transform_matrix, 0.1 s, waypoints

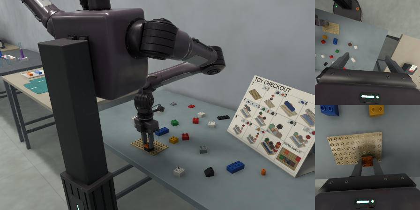R 222 2 38, 0 0 -100, -11 -99 0, 31. L 320 402 442, 0 -1 -100, 0 100 -1, 110. Base. Camera -574 -754 658, 70 61 -37, 63 -77 -7
right matrix: 0.994 -0.113 -0.004 0.222 -0.113 -0.994 0.000 0.002 -0.004 0.000 -1.000 0.038; gripper: 0.031
left matrix: -1.000 0.000 -0.002 0.320 0.000 1.000 -0.006 0.402 0.002 -0.006 -1.000 0.442; gripper: 0.110
base: 0.000 0.000 0.000

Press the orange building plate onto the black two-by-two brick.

right matrix: 0.993 -0.121 -0.002 0.222 -0.121 -0.993 0.001 0.002 -0.002 -0.001 -1.000 0.038; gripper: 0.000
left matrix: -0.999 -0.010 0.041 0.318 -0.013 0.996 -0.086 0.412 -0.040 -0.087 -0.995 0.417
